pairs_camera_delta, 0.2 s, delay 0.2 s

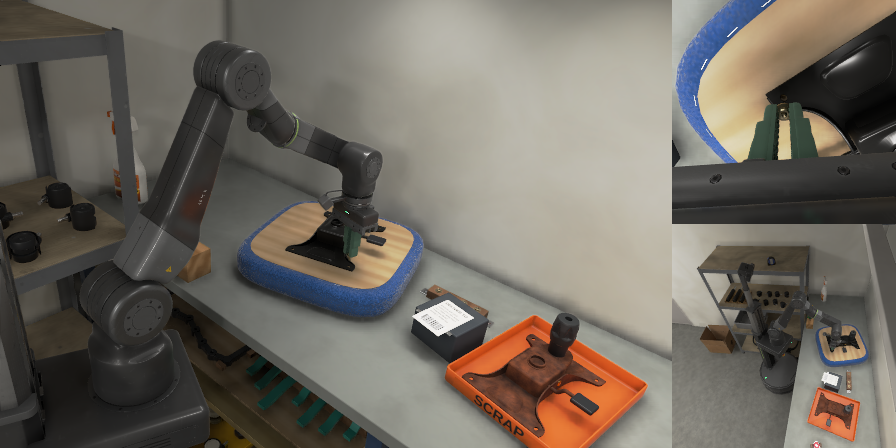R 35 62 1288, -9 88 47, -61 -42 67, 10. Base. Camera 1711, 9 -88 -47

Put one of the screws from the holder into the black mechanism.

position x=-1 y=+5 z=+3 rotation rx=+0.1 ry=+0.0 rz=+0.2 grip=-2 | base forward=+0 left=+0 turn_left=+0.0
